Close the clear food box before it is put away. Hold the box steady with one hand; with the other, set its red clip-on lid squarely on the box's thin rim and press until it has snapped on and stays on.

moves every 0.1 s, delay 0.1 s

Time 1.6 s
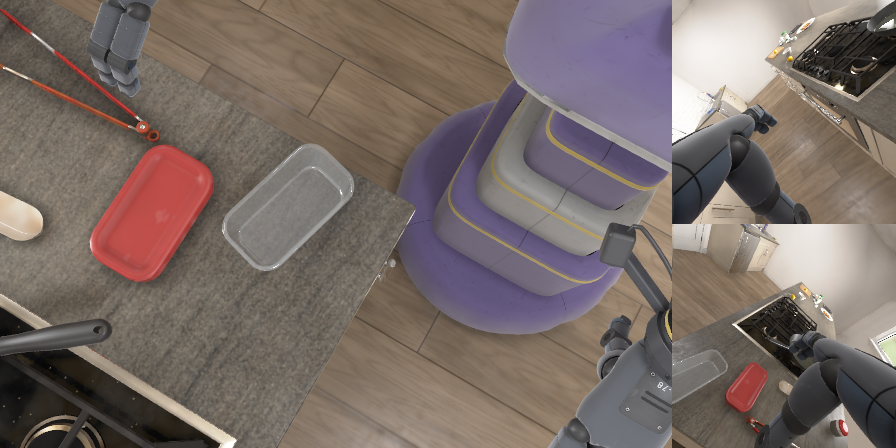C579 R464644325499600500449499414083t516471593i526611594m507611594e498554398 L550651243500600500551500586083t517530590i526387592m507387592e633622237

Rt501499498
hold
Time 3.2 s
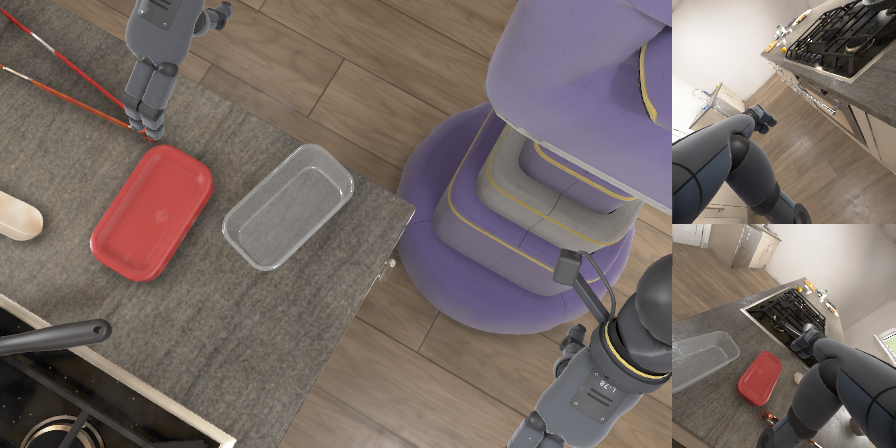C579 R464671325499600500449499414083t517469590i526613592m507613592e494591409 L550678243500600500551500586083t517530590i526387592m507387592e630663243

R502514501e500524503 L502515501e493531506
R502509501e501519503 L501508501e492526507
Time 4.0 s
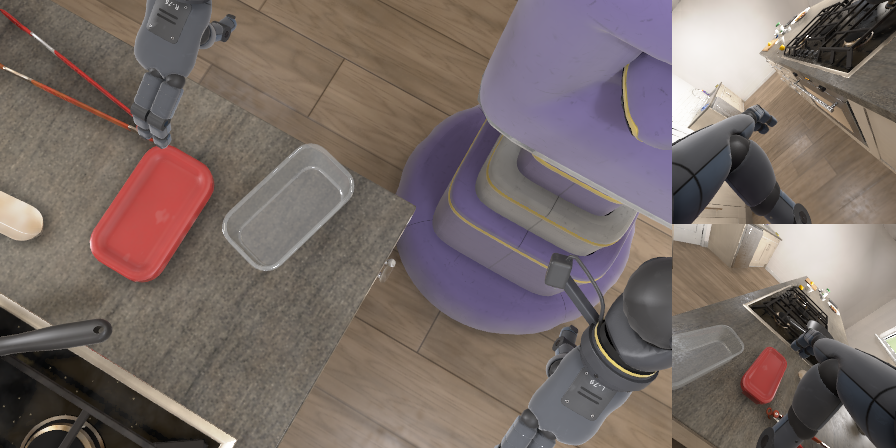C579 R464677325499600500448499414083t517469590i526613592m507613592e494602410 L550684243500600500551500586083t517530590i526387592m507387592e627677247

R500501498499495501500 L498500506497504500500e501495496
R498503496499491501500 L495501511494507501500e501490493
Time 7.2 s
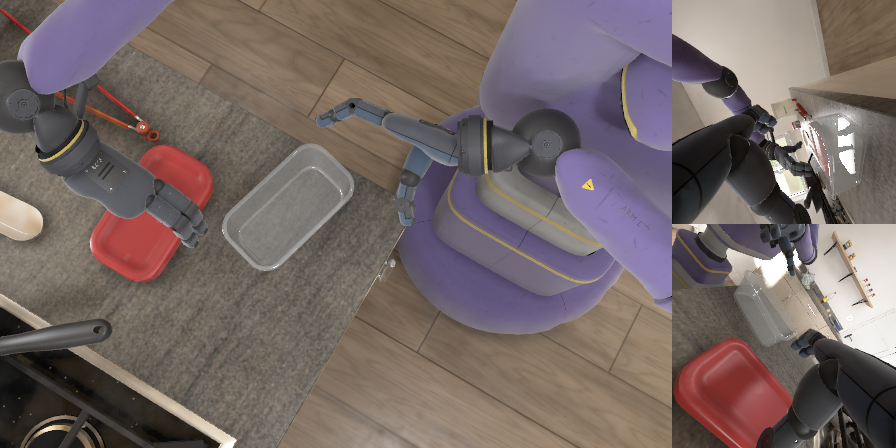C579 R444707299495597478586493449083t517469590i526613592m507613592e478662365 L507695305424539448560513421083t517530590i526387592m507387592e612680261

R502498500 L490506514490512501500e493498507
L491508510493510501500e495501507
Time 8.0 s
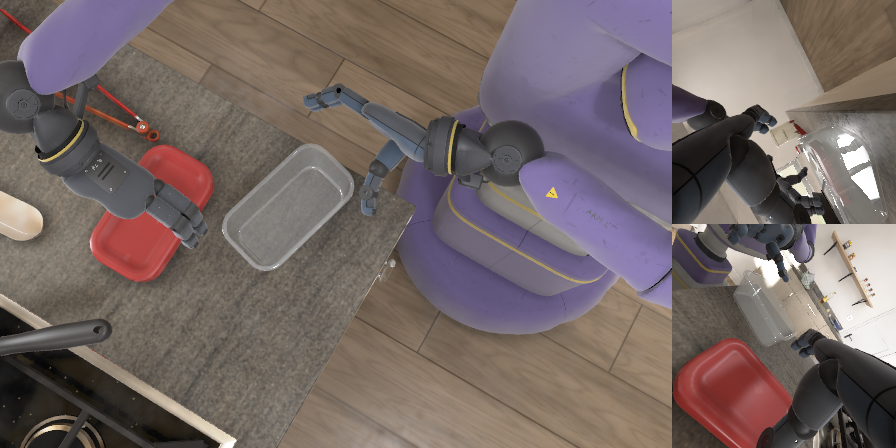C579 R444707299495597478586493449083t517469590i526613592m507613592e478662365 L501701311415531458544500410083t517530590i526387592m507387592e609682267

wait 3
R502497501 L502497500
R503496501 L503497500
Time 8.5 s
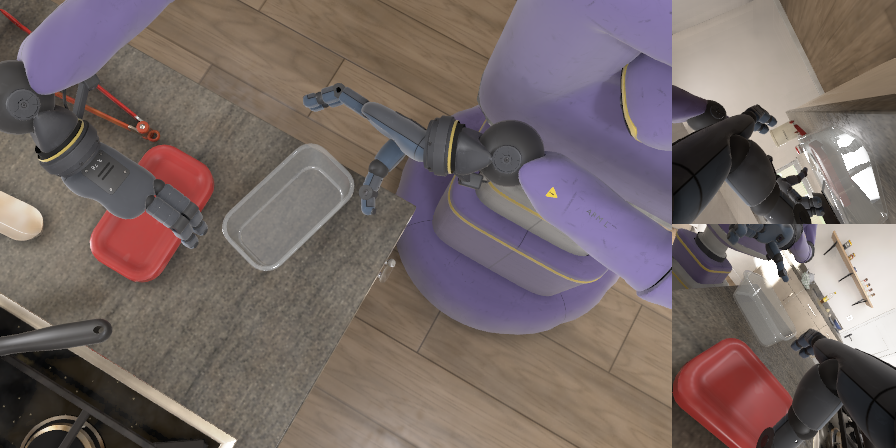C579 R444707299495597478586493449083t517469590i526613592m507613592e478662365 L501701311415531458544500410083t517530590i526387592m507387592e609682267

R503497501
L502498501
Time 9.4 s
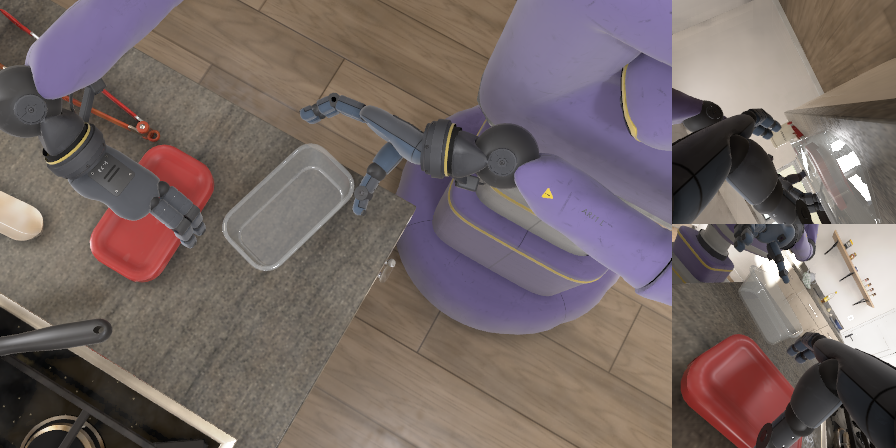C579 R444712300495597478586493449083t517477597i526603600m507603600e479664365 L500705311415531458544500410083t516523598i526397600m507397600e610684269

R502509501t500501501i500495503m500495503 L498522498t500496502i500513504m500513504
Rt500495496i500498500m500499500 L497515495t500494503i500512502m500512502
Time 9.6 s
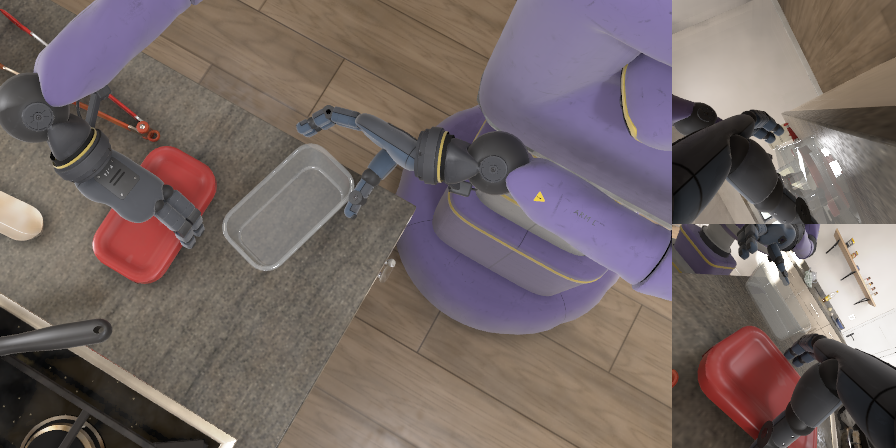C579 R444717300495597478586493449083t517481600i526597604m507597604e479666364 L499711311415531458544500410083t517519600i526405605m507405605e610687272

R502500501t500498497i500495501m500497500 L495509493t500493504i500507501m500507501
Rt500500498m500498500 L495504494t500493503i500504500m500504500
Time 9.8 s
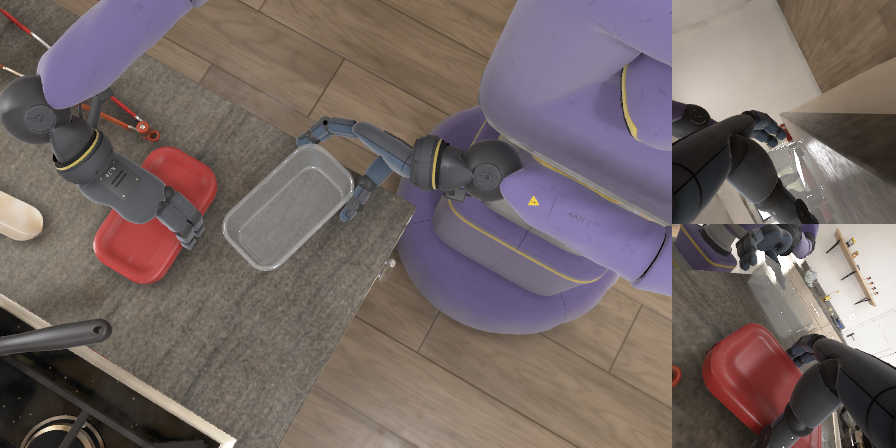C579 R444718300495597478586493449083t517480600i526596604m507596604e479666364 L498715310415531458544500410083t517516601i526412606m507412606e610688274

Rt500505502i500493502m500496502 L496501496t500489503
R502498500t500505503i500493503m500496502 Lt500496501i500503500m500501500
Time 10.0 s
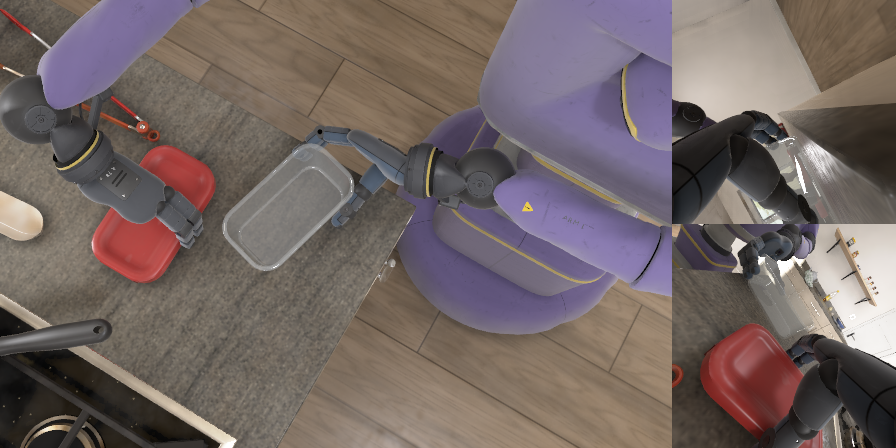C579 R444718300495597478586493449083t517479597i526594604m507594604e479666364 L497717308415531458544500410081t516512604i526416607m507416607e610688275

Rt500505503i500493502 Lt500495501i500506500m500503500
Rt500506503i500492502m500496502 Lt500491502i500510500m500506500
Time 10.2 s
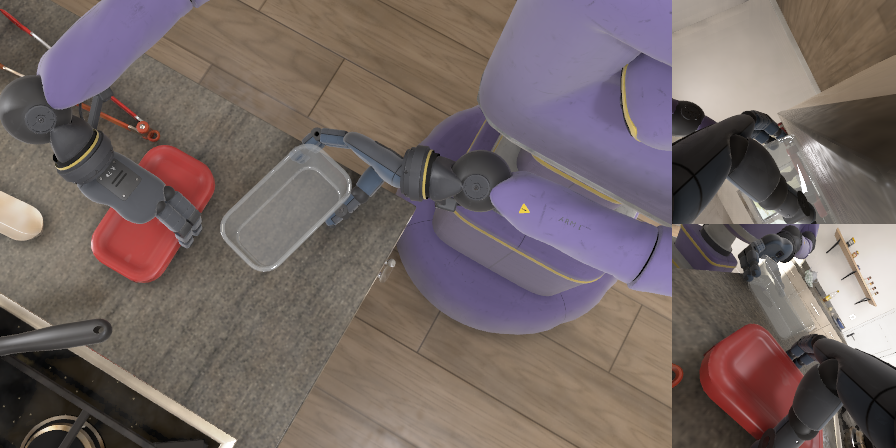C579 R444718300495597478586493449083t517481599i526593605m507593605e479666363 L496717308415531458544500410077t517508605i526416606m507416606e609688275

Rt500507503i500490502m500495502
Rt501507503i500489502m500494502 Lt500488503i500511500m500508500
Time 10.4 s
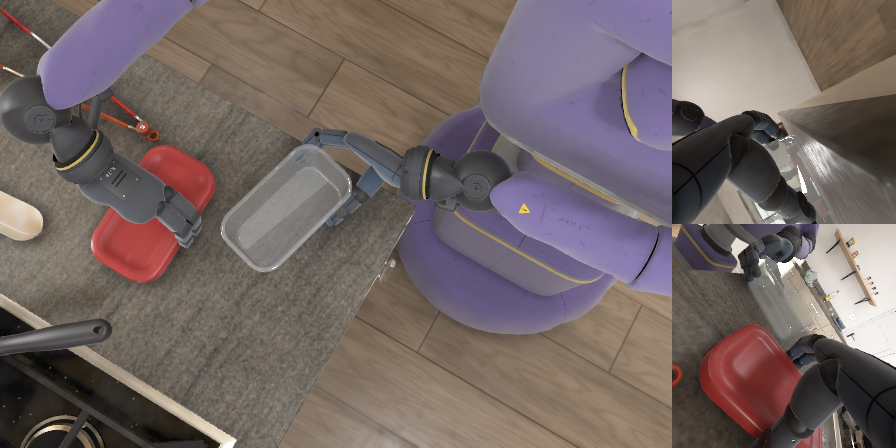C579 R444718300495597478586493449083t516482600i526592606m507592606e479666363 L496717308415531458544500410075t517508605i526417606m507417606e609688275

Ri500489502 Lt500492502i500509500m500506500
Lt500495501i500506500m500504500
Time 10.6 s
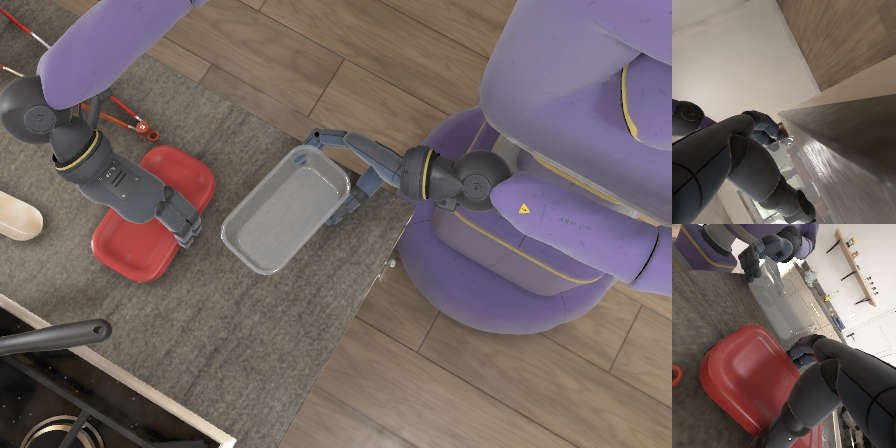C579 R444718300495597478586493449083t517483601i526592606m507592606e479666363 L496717308415531458544500410072t517507605i526419606m507419606e609688275

R503495500 Lt500496501i500504500m500503500
R505489500501501500500t499505501i500488502 Lm500502500
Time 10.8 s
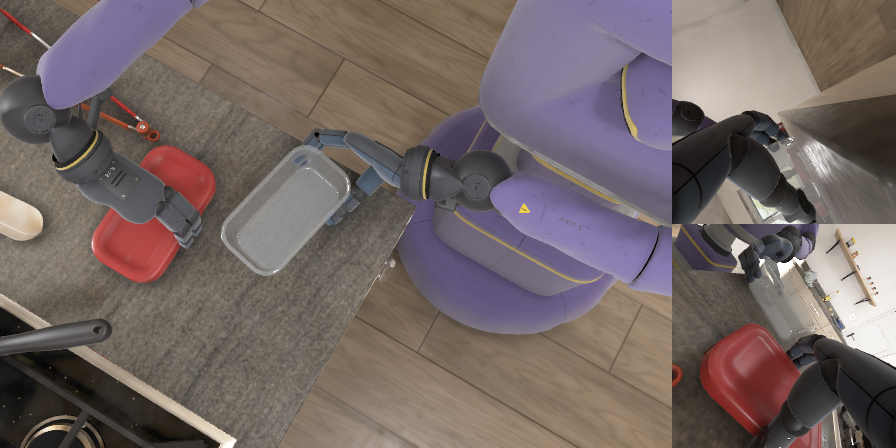C579 R444718300495597478586493449083t517484601i526593606m507593606e479666363 L496717308415531458544500410072t517508605i526420606m507420606e609688275

R507480500500502501500 Lt500497501i500503500
R510473501500502501500
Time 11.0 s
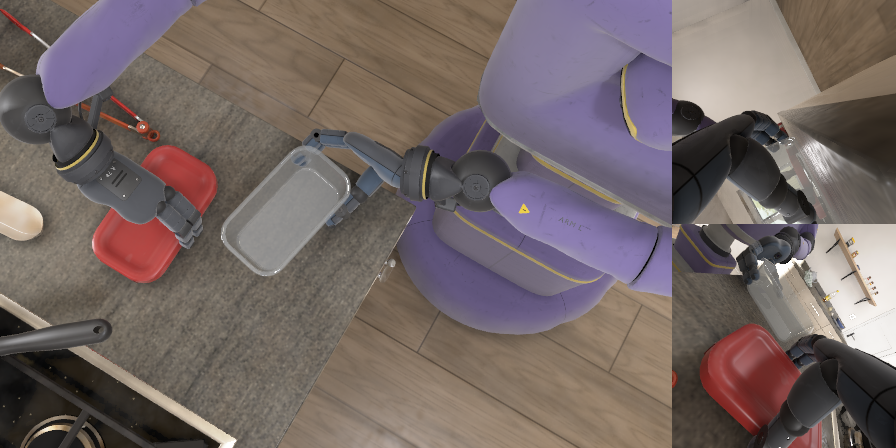C579 R444716300495598479586493449083t518484601i526593606m507593606e479666364 L496717308415531458544500410073t517508605i526420606m507420606e609688275

R513468500500502501500 Lt500497501
R517466499501503501500 Li500502500
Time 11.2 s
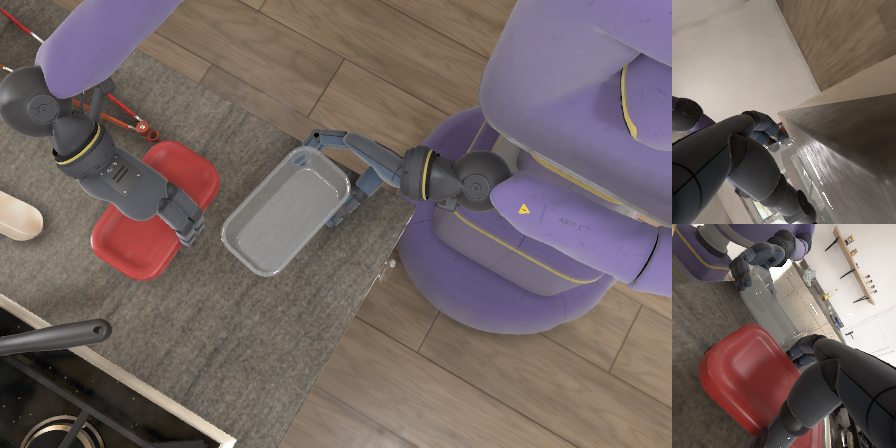C579 R446711300494598479585494447083t517483601i526592606m507592606e479665369 L496717308415531458544500410073t517509605i526420606m507420606e609688275

R523470498501504501500e497488520
R530477498501505501500 Li500503500
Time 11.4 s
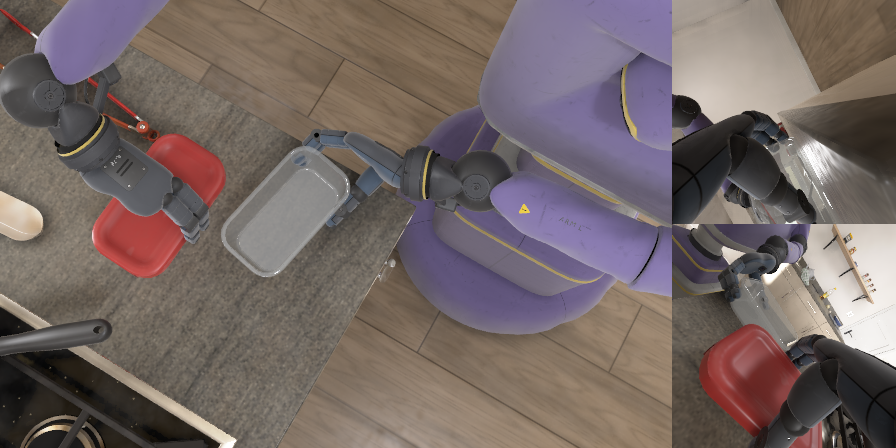C579 R449704299493598480584495446083t517483601i526592606m507592606e478663373 L496717308415531458544500410073t517509605i526420606m507420606e609688275

R538487498501505501500
R544493496501505502500 Lt500497501
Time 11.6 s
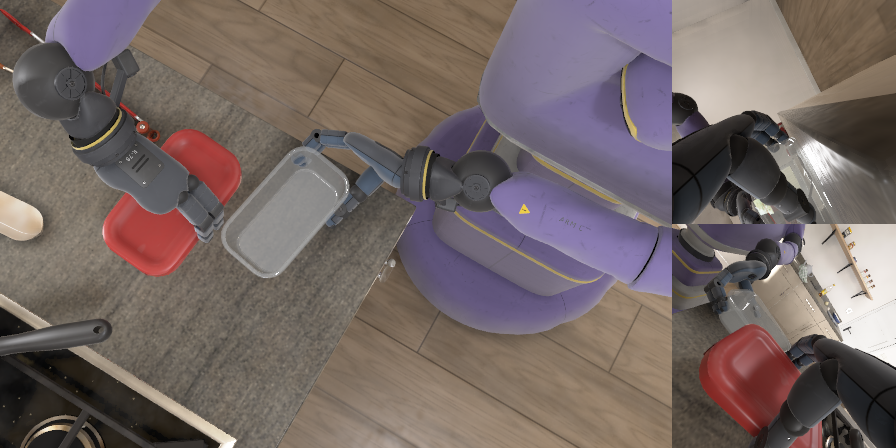C579 R456699299491598481582496442083t517483601i526592606m507592606e477660378 L496717308415531458544500410072t517508605i526420606m507420606e609688275

R546496496501505502500
R546498496500505501500t498505502 Li500502500
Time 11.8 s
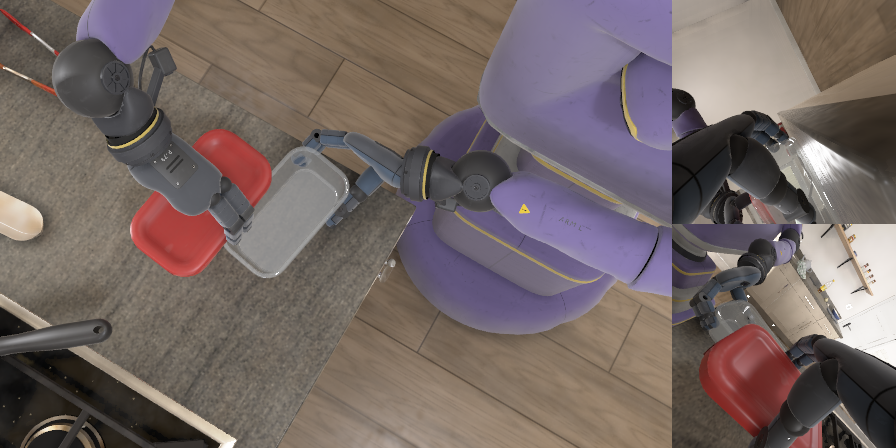C579 R465698298489598482579498439083t517483601i526592606m507592606e478659383 L496717308415531458544500410072t516508605i526421606m507421606e609688275

R542500496500505501500 Lt500493502i500505500m500502500
R537502497501504501500 Lt500492502m500503500
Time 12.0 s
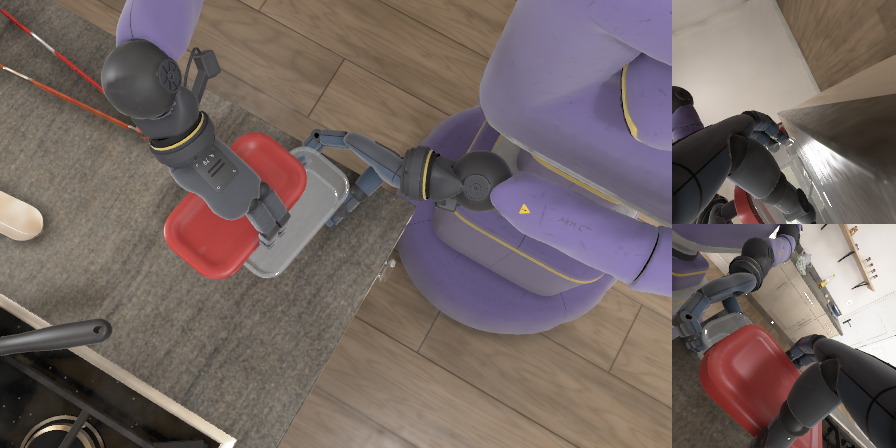C579 R475697296487598483577499436083t517483601i526592606m507592606e478658386 L496717308415531458544500410072t516508605i526421606m507421606e609688275

R530504497501503501500
R522504498 Lt500495501
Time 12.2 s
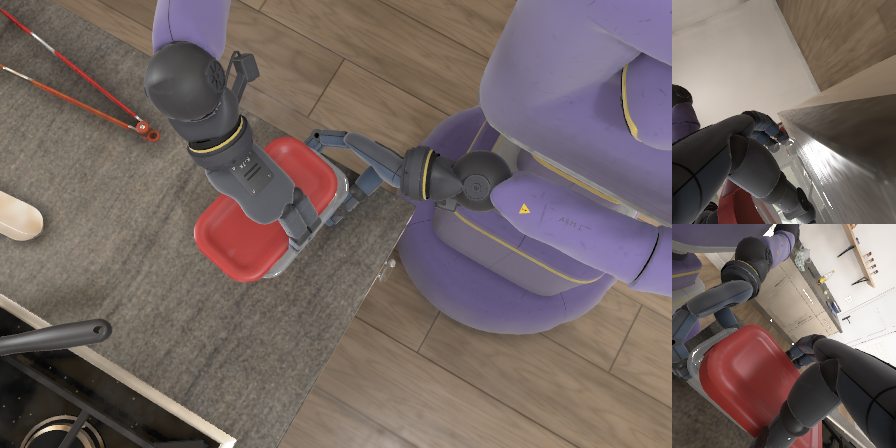C579 R483698296486598484575500434083t517483601i526592606m507592606e478658387 L496717308415531458544500410071t516507605i526421606m507421606e609688275

R514502499 Lt500497501i500504500m500502500
R509501500 Li500503500
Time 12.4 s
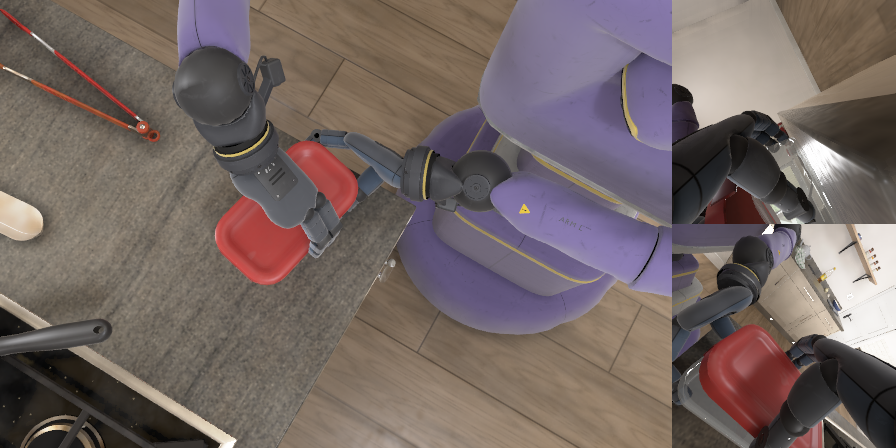C579 R488700295485598485574501433083t517483601i526592606m507592606e478658387 L496717308415531458544500410071t517507605i526421606m507421606e609688275

R505500500 Lt500498501m500501500
R503499500 Li500502500
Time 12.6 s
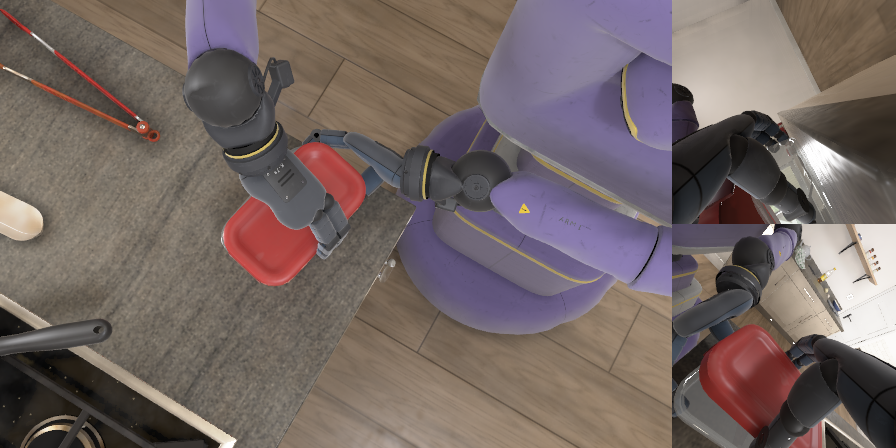C579 R489700295485598484574501433083t517483601i526592606m507592606e479659387 L496717308415531458544500410071t517508605i526421606m507421606e609688275

hold
Rt499504501m500493501 Lt500498501
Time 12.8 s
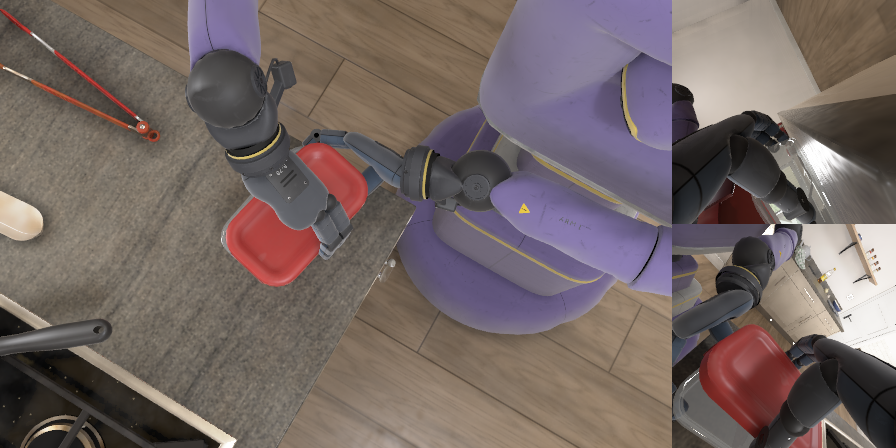C579 R490700295485598484574501433083t517483601i526592606m507592606e479659387 L496717308415531458544500410072t517508605i526421606m507421606e609688275

R501499501
R500500501500499500500
R499502501500498499500 Lt500497501
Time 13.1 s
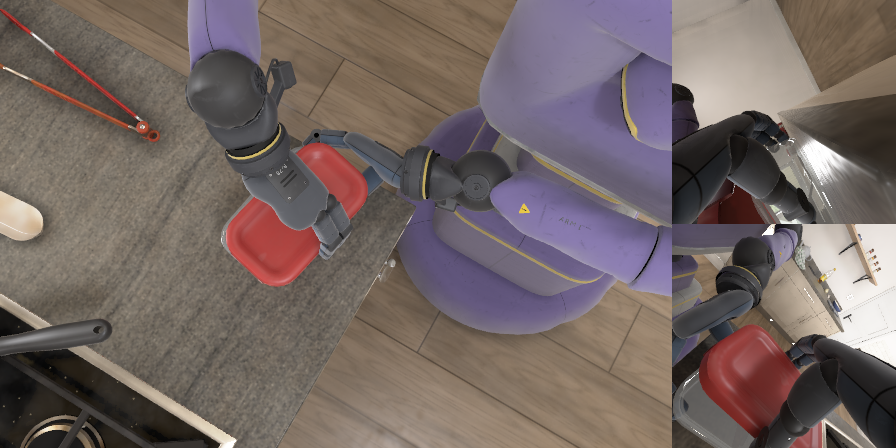C579 R490700295485598484574501433083t516483601i526592606m507592606e479659387 L496717308415531458544500410072t517508605i526421606m507421606e609688275

R498502502501497499500
R498502502501497499500
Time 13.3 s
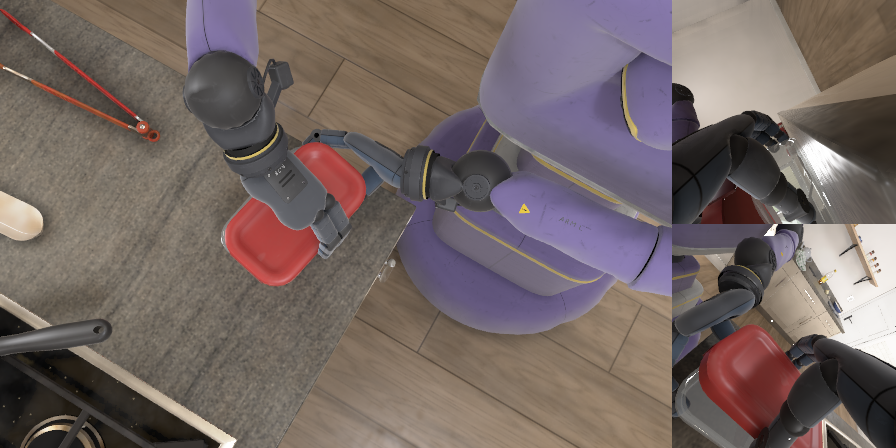C579 R489701295486598484575500434083t516482600i526592606m507592606e479659387 L496717308415531458544500410072t517508605i526421606m507421606e609688275

Lt500498501
Rt499503501i500491502m500495501 Lt500496501i500503500
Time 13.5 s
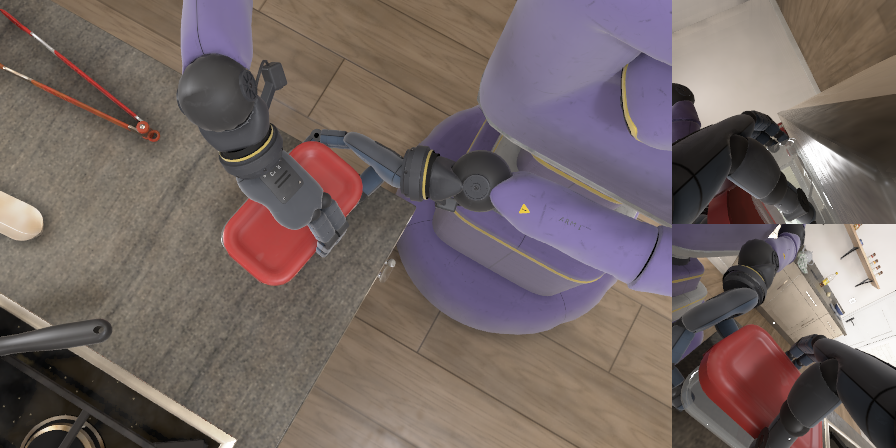C579 R489702295487598485577500436083t516482600i526591606m507592606e479660386 L496717308415531458544500410072t517508605i526421606m507421606e609688275

Lt500495501
Lt500497501
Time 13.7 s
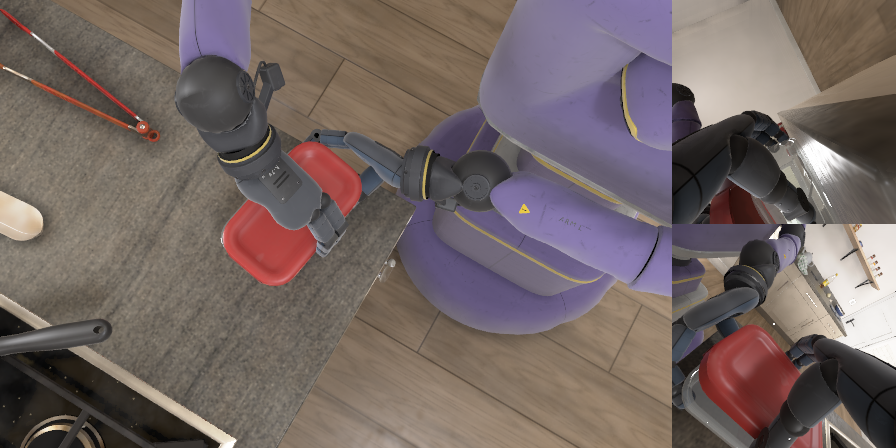C579 R488702295488598485577500436083t516482600i526591606m507591606e479660386 L496717308415531458544500410072t517508605i526421606m507421606e609688275

R501499501 Li500502500
R500501501
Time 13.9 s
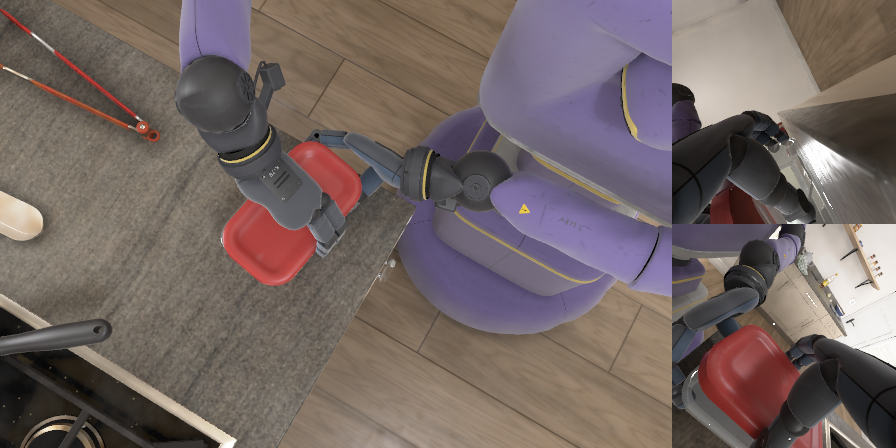C579 R489702295488598485577500436083t516482600i526591607m507591607e479660386 L496717308415531458544500410071t517507605i526421606m507421606e609688275

R499503502
R498505503 Lt500498500
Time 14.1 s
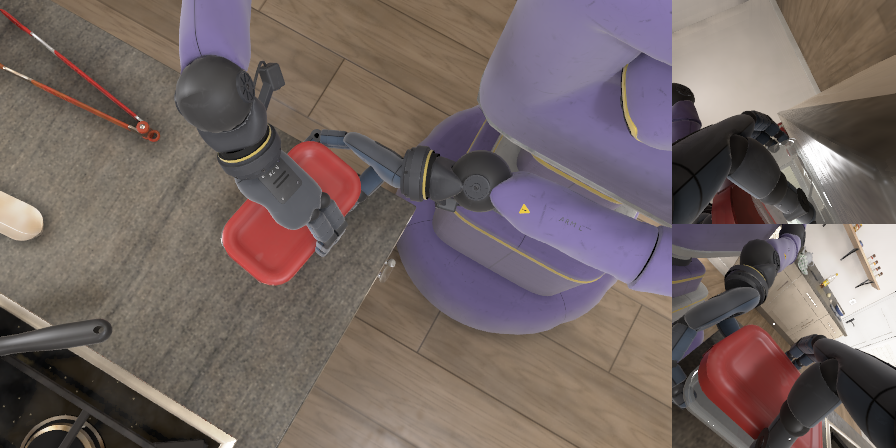C579 R488702295488598485577500436083t516482600i526591607m507591607e479660386 L496717308415531458544500410071t517508605i526421606m507421606e609688275

R497505503 Li500501500
R497503503
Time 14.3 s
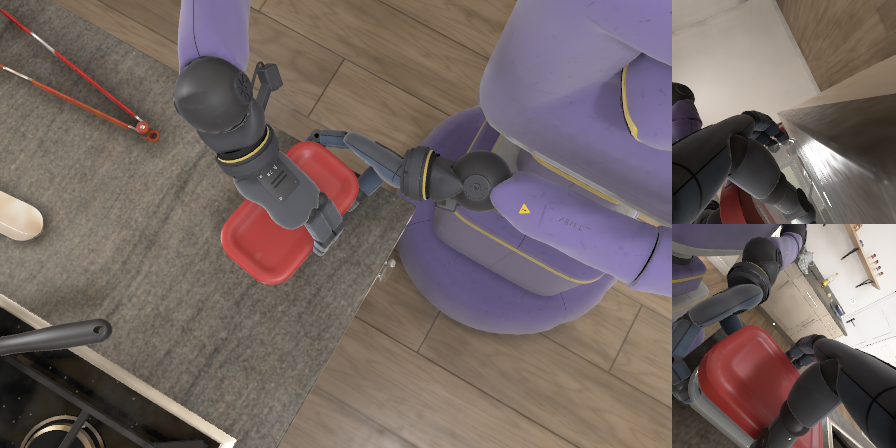C579 R487704296488598485577500436083t516482600i526591607m507591607e479660387 L496717308415531458544500410071t517508605i526421606m507421606e609688275

R497501504499500500500
R498500504498500499500
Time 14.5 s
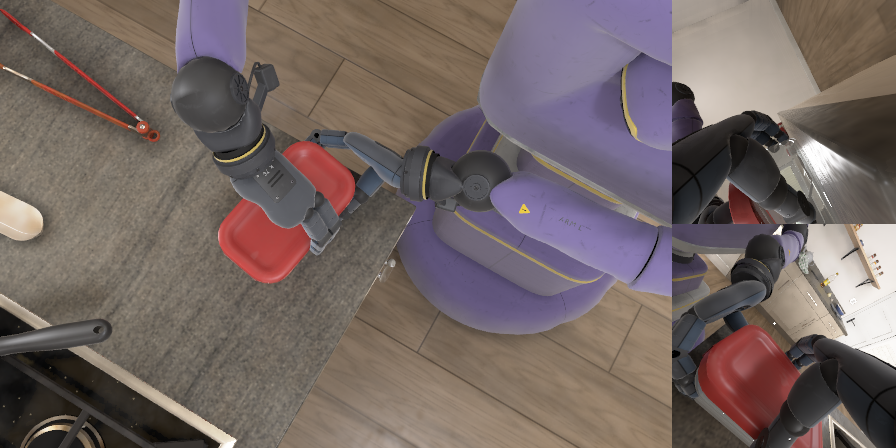C579 R486705296488598485577500436083t516482600i526591607m507591607e479660387 L496717308415531458544500410072t517508605i526421606m507421606e609688275

R499501503497500497500
R500501501496500496500
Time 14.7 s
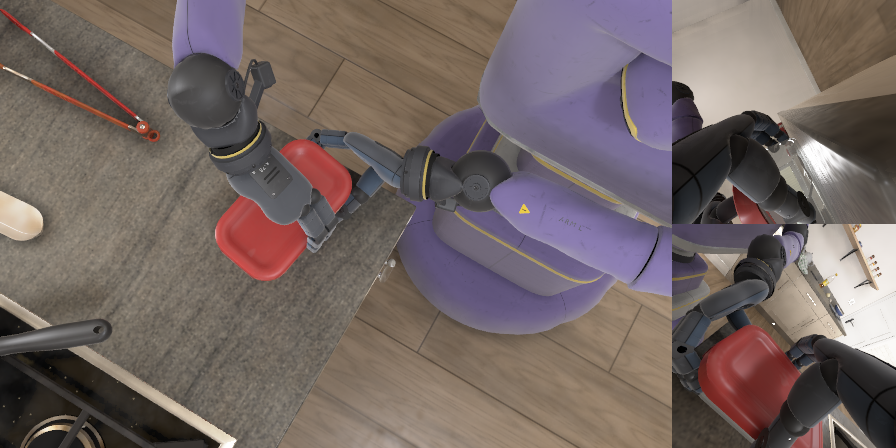C579 R486705297488598483577498436083t516482600i526591607m507591607e479659389 L496717308415531458544500410071t517508605i526421606m507421606e609688275

R501502501496500496500
R501502501497500497500t500505502i500490502m500495501 Lt500499501
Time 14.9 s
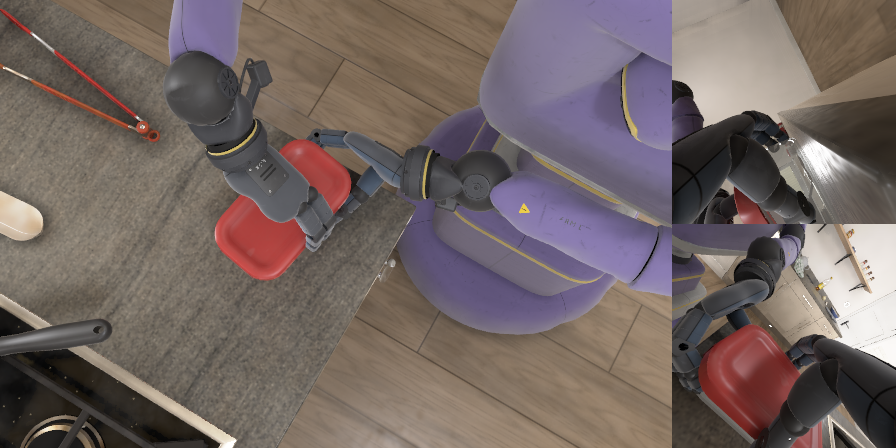C579 R486706297491598480577494436083t516482600i526591607m507591607e480659390 L496717308415531458544500410071t517508605i526421606m507421606e609688275

R502503500
R502502500499500499500
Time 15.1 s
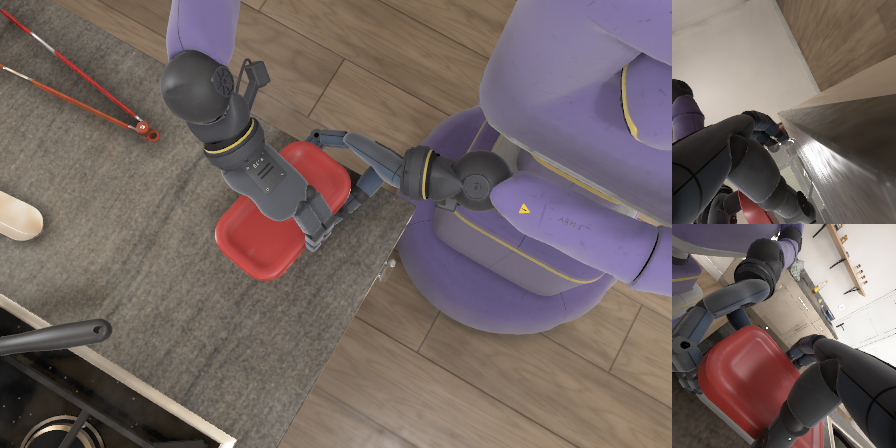C579 R485707297494597478576490436083t516482600i526591607m507591607e480660390 L496717308415531458544500410072t517508605i526421606m507421606e609688275

R502501500m500494501
R502501500
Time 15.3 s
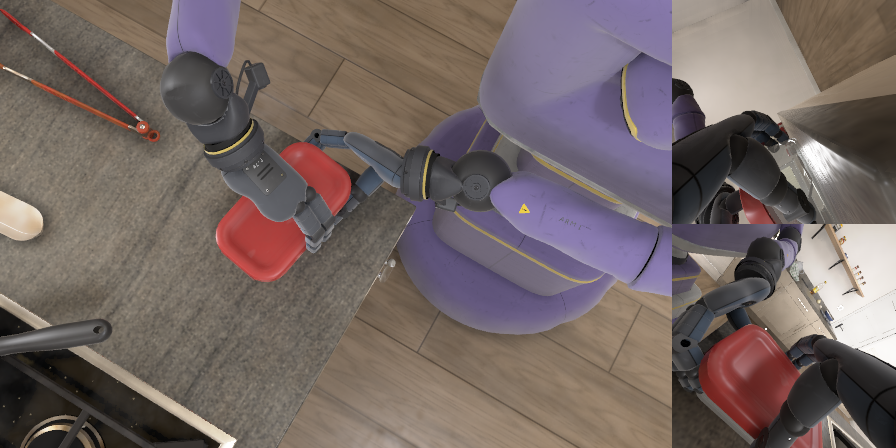C579 R485707297494597477576490436083t516482600i526591607m507591607e480660390 L496717308415531458544500410072t517508605i526421606m507421606e609688275

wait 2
R502502501
R502504501
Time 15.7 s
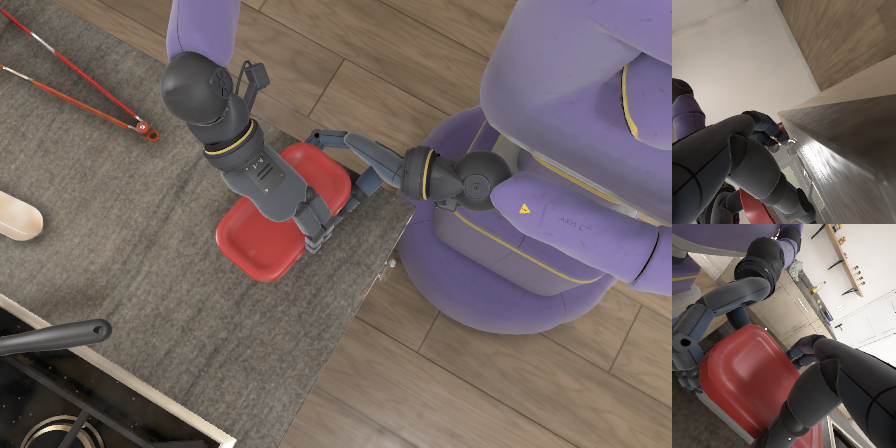C579 R485707297494597477576490436083t516482600i526591607m507591607e480660390 L496717308415531458544500410072t517508605i526421606m507421606e609688275

R502506501
R502509500
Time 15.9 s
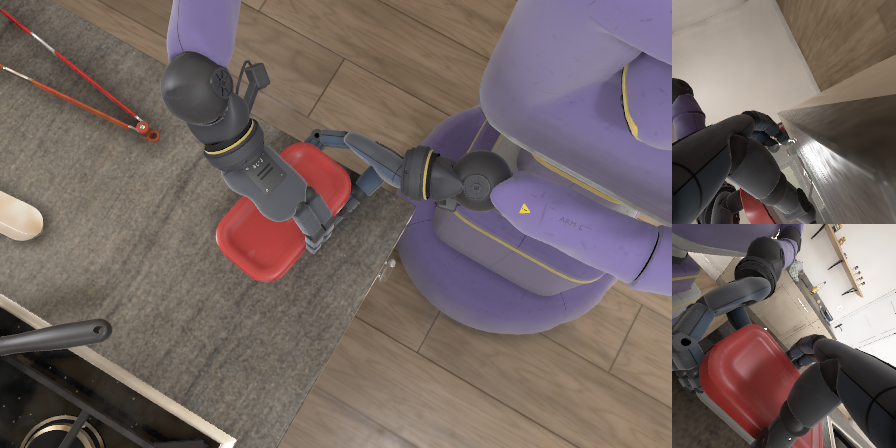C579 R485708297494597477576490436083t516482600i526591607m507591607e480660390 L496717308415531458544500410072t517508605i526421606m507421606e609688275

R502509501e500502497
R503510501t501509503m500495501
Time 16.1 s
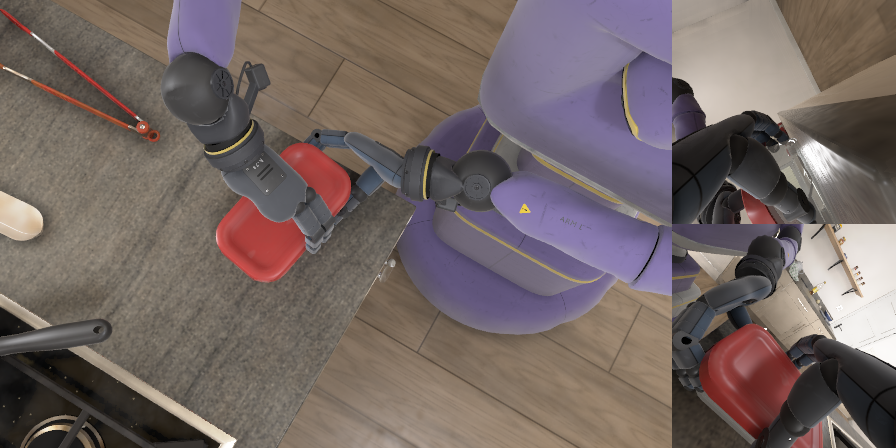C579 R485708297494597477576489436083t516482600i526591607m507591607e480661390 L496717308415531458544500410071t517508605i526421606m507421606e609688275

hold
R502510501501499499500
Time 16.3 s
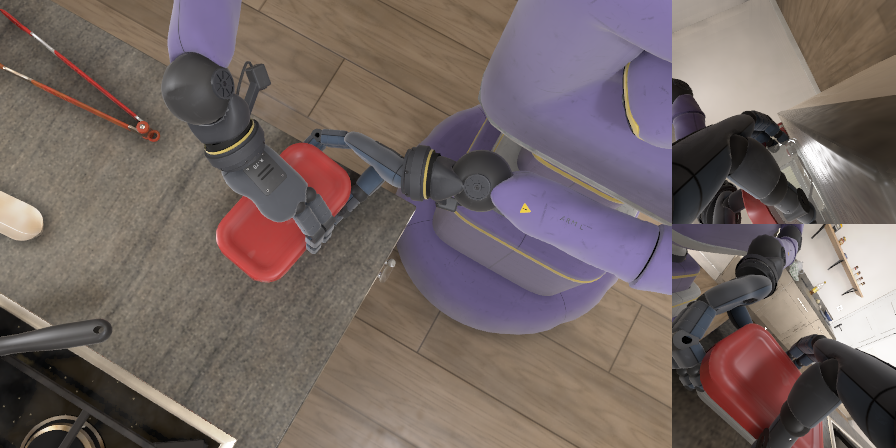C579 R485708297494597477576490436083t516482600i526592607m507592607e480660390 L496717308415531458544500410071t517508605i526421606m507421606e609687275

hold
hold
